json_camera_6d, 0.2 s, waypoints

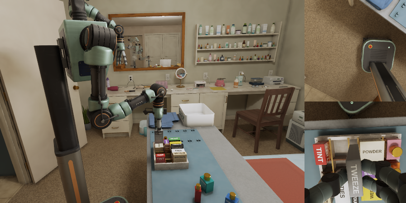R 36 166 928, 3 95 30, -4 -30 95, 13, tips 0 -16 145, 12 14 146, -12 15 146. L -235 -301 1274, 3 95 30, 53 24 -81, 126, tips 0 75 145, 12 -74 147, -12 -74 147. Base. Camera 633, -3 -95 -30
{"right": {"position": [0.036, 0.166, 0.928], "rotation": [-0.999, 0.038, -0.029, -0.039, -0.302, 0.952], "gripper": 0.013, "thumb": [0.000, -0.016, 0.145], "index": [0.012, 0.014, 0.146], "middle": [-0.012, 0.015, 0.146]}, "left": {"position": [-0.235, -0.301, 1.274], "rotation": [0.847, -0.184, 0.499, 0.531, 0.239, -0.813], "gripper": 0.126, "thumb": [0.000, 0.075, 0.145], "index": [0.012, -0.074, 0.147], "middle": [-0.012, -0.074, 0.147]}, "base": [0.000, 0.000, 0.000]}

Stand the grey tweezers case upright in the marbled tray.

{"right": {"position": [0.037, 0.166, 0.928], "rotation": [-0.999, 0.038, -0.029, -0.039, -0.303, 0.952], "gripper": 0.000, "thumb": [0.000, -0.008, 0.142], "index": [0.012, 0.007, 0.144], "middle": [-0.012, 0.009, 0.144]}, "left": {"position": [-0.235, -0.301, 1.276], "rotation": [0.847, -0.182, 0.499, 0.531, 0.240, -0.813], "gripper": 0.126, "thumb": [0.000, 0.075, 0.145], "index": [0.012, -0.074, 0.147], "middle": [-0.012, -0.074, 0.147]}, "base": [0.000, 0.000, 0.000]}
